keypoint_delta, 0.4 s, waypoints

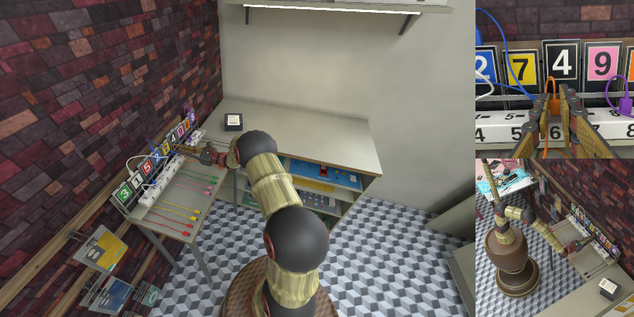R -287 651 700, -95 0 32, 32 -1 95, 15. Base. Camera 763, 0 71 70, 100 0 0

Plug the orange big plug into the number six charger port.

R501506498504502516495502488 B500500500
